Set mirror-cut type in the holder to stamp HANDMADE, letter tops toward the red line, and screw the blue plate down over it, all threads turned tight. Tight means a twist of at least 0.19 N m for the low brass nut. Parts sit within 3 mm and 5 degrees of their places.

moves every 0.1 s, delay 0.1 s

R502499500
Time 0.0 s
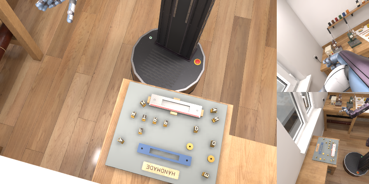C570 R450644358454526415413506549081t513490603i518589604m503590605r489590602l476588586e479613444

B501503504
B503512514
B506525528
B509537542
B512547554
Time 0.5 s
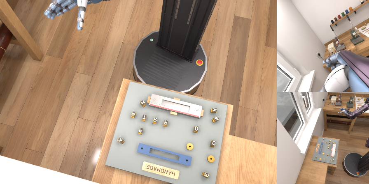C570 R469644341462526411409506541081t513490603i518589604m503590605r489590602l476588586e487612432

R503501497 B514556563
B514562570
B514565574
B514565575
B514562570
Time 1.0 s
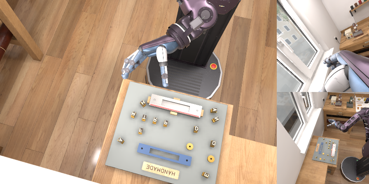C570 R523644304483526405402506519081t513490603i518589604m503590605r489590602l476588586e522613396

B513558565
B511550557
B510540547
B508529534
B504516519
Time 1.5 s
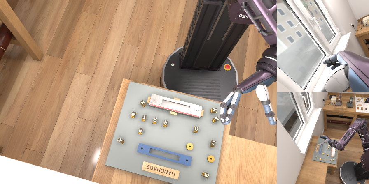C570 R575644284502526403400506500081t513490603i518589604m503590605r489590602l476588586e554613375

hold
hold
R497499502
hold
hold
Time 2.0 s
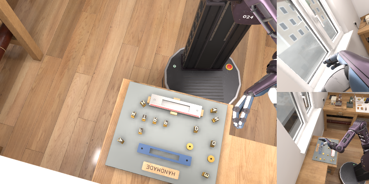C570 R574644285503526403400506499081t513490603i518589604m503590605r489590602l476588586e556613374

hold
hold
hold
hold
Ri498500500m500490501r500495501l500499500
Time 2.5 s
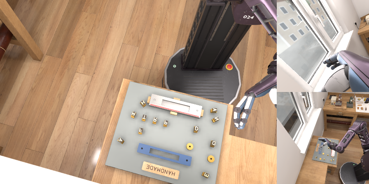C570 R575644284503526403400506499081t513490603i518589604m503590605r489590602l476588586e556613374

Ri497500500m500463490r500472498l501485506
Ri496500500m501451469r501448478l504459500
Ri497500500m502464462r502454460l506448478
Rm501485472r500476459l504464462
Rm501496488r501494478
